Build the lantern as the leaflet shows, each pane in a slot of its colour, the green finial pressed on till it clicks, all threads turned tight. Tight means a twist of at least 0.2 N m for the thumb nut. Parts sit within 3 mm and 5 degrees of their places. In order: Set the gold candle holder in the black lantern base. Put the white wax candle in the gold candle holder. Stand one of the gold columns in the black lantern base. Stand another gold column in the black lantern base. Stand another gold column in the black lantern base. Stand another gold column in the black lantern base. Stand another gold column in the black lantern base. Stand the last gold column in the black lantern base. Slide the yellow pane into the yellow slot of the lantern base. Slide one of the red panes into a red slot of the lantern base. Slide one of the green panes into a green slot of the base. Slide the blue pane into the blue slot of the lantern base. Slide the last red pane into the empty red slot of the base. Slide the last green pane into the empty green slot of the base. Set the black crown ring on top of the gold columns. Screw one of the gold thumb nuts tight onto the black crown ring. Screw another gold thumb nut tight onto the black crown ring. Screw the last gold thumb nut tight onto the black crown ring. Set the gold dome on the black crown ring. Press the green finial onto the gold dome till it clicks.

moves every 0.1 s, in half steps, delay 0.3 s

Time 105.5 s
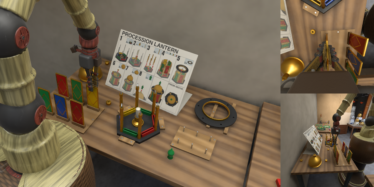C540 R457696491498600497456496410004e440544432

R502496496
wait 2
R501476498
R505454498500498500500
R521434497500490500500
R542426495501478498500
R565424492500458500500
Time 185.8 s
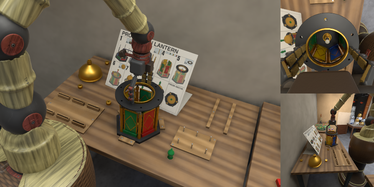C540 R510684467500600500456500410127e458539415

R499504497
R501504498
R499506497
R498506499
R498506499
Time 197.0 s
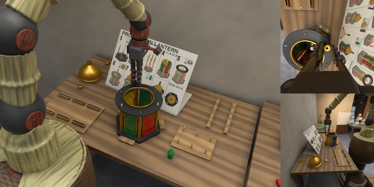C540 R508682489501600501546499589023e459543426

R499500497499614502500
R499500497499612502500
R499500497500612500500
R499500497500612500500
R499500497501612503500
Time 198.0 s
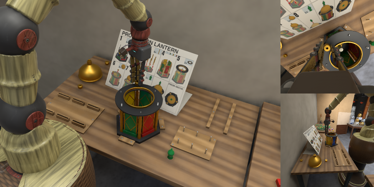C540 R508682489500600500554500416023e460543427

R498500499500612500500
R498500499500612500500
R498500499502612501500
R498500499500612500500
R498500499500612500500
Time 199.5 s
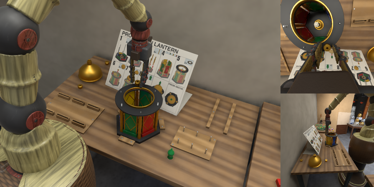C540 R508682489500600500410500544036e460543427

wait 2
R499498497503450499500
R499496497503400499500
R500496496500382500500
R502496496500382500500
R501498498500382500500
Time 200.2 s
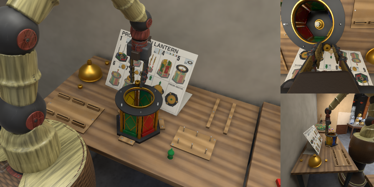C540 R508682489500600501405500530036e460543426

R501498498500380500500
R499498497500380500500
R499496497502382501500
R499496497502382501500
R502496496500380500500
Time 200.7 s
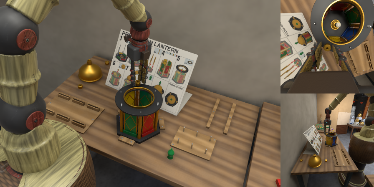C540 R508682489500600500431500428036e460543427

R502496496500380500500
R501498498500380500500
R499498497500382500500
R499498497500382500500
R499496497502380501500
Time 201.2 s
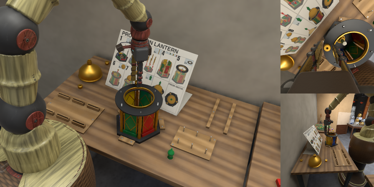C540 R508682489499600500536500407036e460543427

R499496497502380501500
R501496498501382498500
R501498498501382498500
R499498497500380500500
R499496497500380500500
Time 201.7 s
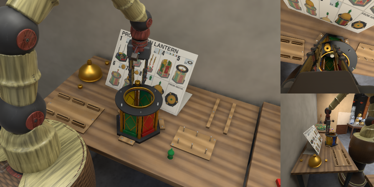C540 R508682489499600500600501492036e460543427

R501496498502382501500
R501496498502382501500
R499498497500380500500
R499496497501380498464
R499496497502382501500
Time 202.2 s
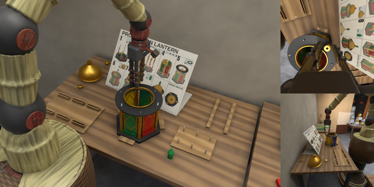C540 R508682489500600500560500580036e460543426

R500496496500390500500
R502498496500430500500
hold
R501498498500496500500
hold
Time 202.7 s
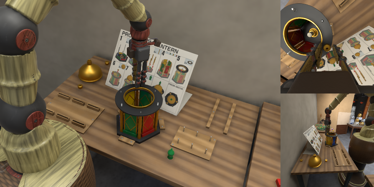C540 R508682489500600501455499589036e460543426

R499496497
hold
hold
hold
hold
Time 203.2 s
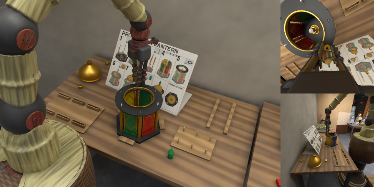C540 R508682489500600500437500578023e460543426

hold
R500496496
hold
hold
R500496496500546500500
R500496496500594500500
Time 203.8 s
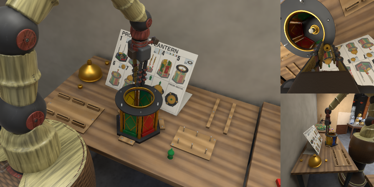C540 R508682489500600501437500578023e460543426

R500496496500610500500
R498496495500612500500
R497496497500612500500
R497496497500612500500
R497496497500612500500
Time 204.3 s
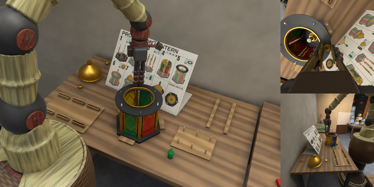C540 R508682489500600501486499599023e460543426

R499496497499612502500
R499496497499612502500
R499496497500612500500
R499496497499612502500
R499496497499612502500
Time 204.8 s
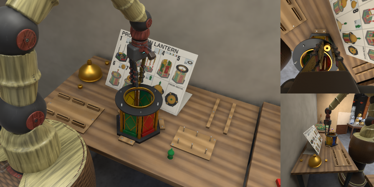C540 R508682488500600501579500562023e460543426

R499496497500610500500
R499496497500610500500
R499496497499610502500
R499496497499610502500
R499496497500612500500
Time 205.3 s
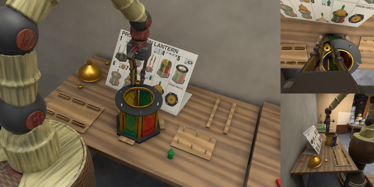C540 R508682488500600500593500462023e460543426

R499496497500612500500
R499496497500610500500
R499496497500610500500
R499496497500612500500
R499496497500612500500
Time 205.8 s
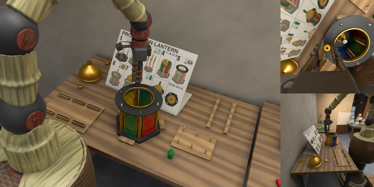C540 R508682488500600500514500401023e460543426

R499496497500610500500
R500496496500610500500
R500496496500610500500
R500496496500612500513
R500496496500612500500
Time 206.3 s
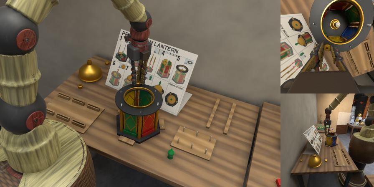C540 R508682489500600501421500438023e460543426

R500496496499602502500
R500496496499564502500
R501496498500524500500
hold
hold
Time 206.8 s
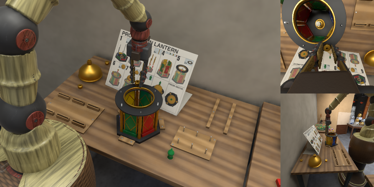C540 R508682488500600501406499535028e460543426

hold
hold
R499498497500450500500
R499498497500400500500
R499498497500382500500
R501496498502380501500
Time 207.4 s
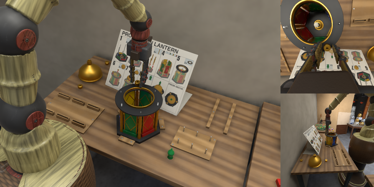C540 R508682488500600501409499541036e460543426

R502496496502380501500
R500496496502380501500
R499496497500382500500
R501496498501382498500
R501498498503380499500
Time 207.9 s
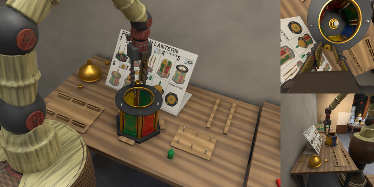C540 R508682488499600501423500436036e460543426

R500498496500380500500
R500496496500382500500
R501496498500382500500
R501496498500380500500
R499498497500380500500
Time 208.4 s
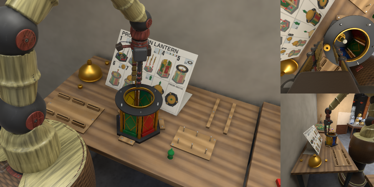C540 R508682488500600500524500403036e460543426

R499498497500382500500
R499496497500382500500
R501496498502380501500
R501496498502380501500
R499498497500380500500
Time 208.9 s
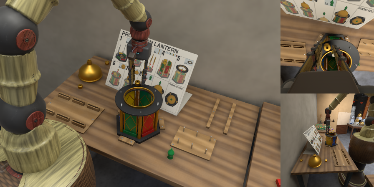C540 R508682488500600500598500480036e460543426

R499498497501380498500
R499498497503382499500
R499496497500382500500
R501496498500380500500
R501496498500380500464
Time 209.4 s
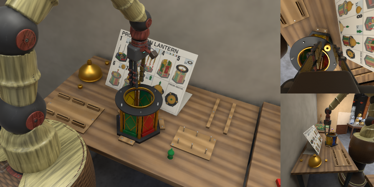C540 R508682488500600501560499580036e460543426

R502496496500382500500
R499496497502390501500
R499498497502430501500
hold
hold
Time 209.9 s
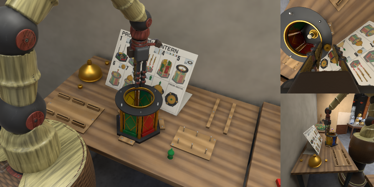C540 R508682488500600500455500589035e460543426

hold
R501496498500500500500
hold
hold
hold
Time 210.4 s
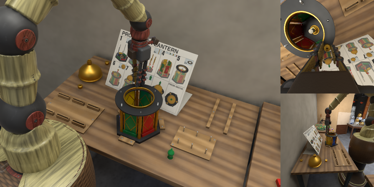C540 R508682489500600501438499578024e460543426

hold
hold
R502496496
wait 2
R502496496500546500500
R502496496500594500500
R502496496500610500500
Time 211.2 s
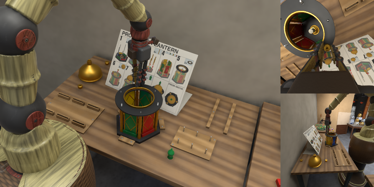C540 R508682489500600501437499578023e460543426

R502496496500610500500
R502496496500612500500
R502496496498612499500
R502496496498612499500
R502496496500612500500
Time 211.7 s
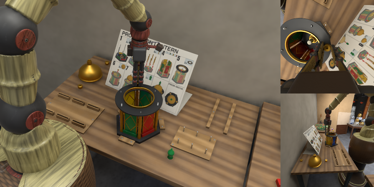C540 R508682489500600501507499600023e460543426

R500496496499612502500
R500496496499612502500
R500496496499612502500
R500496496499610502500
R500496496499610502500
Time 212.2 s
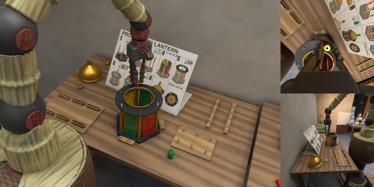C540 R508682489500600501590500543023e460543426

R499496497499612502500
R499496497499612502500
R499496497500610500500
R499496497500610500500
R499496497500612500500
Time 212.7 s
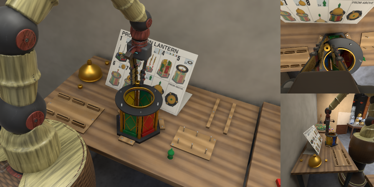C540 R508682489500600500582500443023e460543426

R499496497500612500500
R501496498500610500500
R501496498500610500500
R501496498500610500500
R501496498500610500500
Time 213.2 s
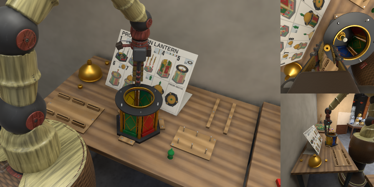C540 R508682488500600500492500400023e460543426

R501496498500612500500
R501496498500612500500
R501496498500610500513
R501496498500610500500
R501496498500604500500
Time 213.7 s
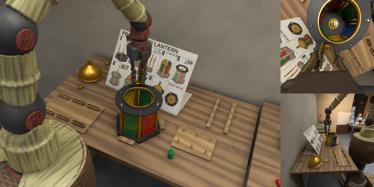C540 R508682488500600501415500447023e460543426

R501496498500564500500
R502496496500522500500
hold
hold
hold
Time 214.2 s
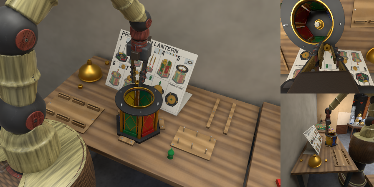C540 R508682489500600501410500543027e460543426

hold
hold
R501498498500450500500
R501498498500400500500
R499496497502382501500
R499496497502382501500
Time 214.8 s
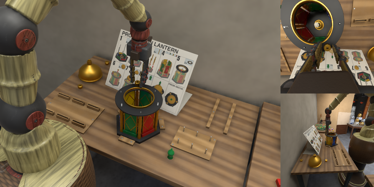C540 R508682488500600501409500540036e460543426

R499496497500382500500
R501496498500380500500
R501496498500380500500
R502498496500382500500
R500498496500382500500
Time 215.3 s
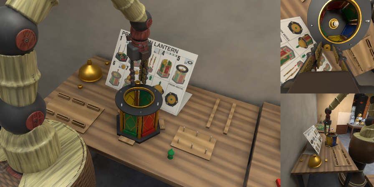C540 R508682488500600501423500437036e460543426

R499496497502380501500
R499496497502380501500
R501498498500382500500
R501498498500382500500
R499496497500380500500
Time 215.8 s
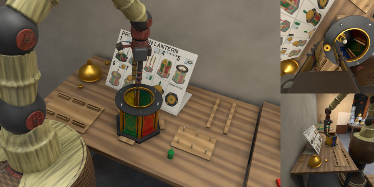C540 R508682489499600501524501403036e460543426

R500496496501380498500
R499496497503380499500
R499496497502382501500
R501498498500382500500
R501498498500380500500
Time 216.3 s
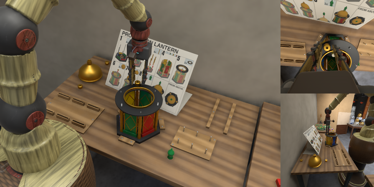C540 R508682488500600500595500469036e460543426

R501498498500380500500
R501496498501382498500
R499496497503382499500
R499496497502380501500
R500496496500380500464
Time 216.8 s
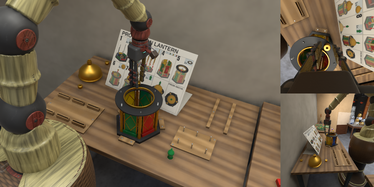C540 R508682489500600500561500580036e460543426

R501496498500382500500
R499498497500390500500
R499498497500430500500
hold
hold
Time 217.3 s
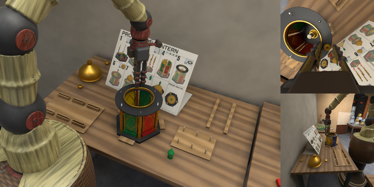C540 R508682488500600501465499594036e460543426

hold
R502496496
hold
hold
R502496496500546500500
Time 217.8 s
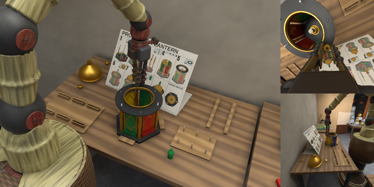C540 R508682489500600500438500579024e460543426

R502496496500592500500
R502496496500608500500
R502496496500610500500
R502496496500612500500
R500496496500612500500
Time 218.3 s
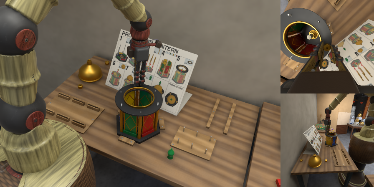C540 R508682489500600501477499597023e460543426

R500496496500612500500
R500496496498612499500
R500496496498612499500
R500496496499610502500
R500496496499610502500
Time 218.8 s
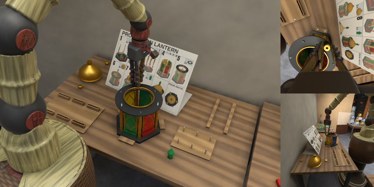C540 R508682489500600501565499576023e460543426

R500496496500610500500
R499496497499612502500
R499496497499612502500
R499496497500610500500
R499496497500610500500
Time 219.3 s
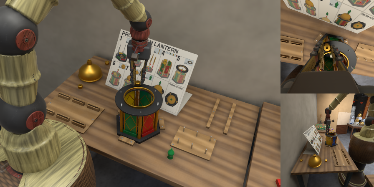C540 R508682489500600500596500471023e459543426

R499496497500612500500
R499496497500612500500
R499496497500610500500
R501496498500610500500
R501496498500610500500
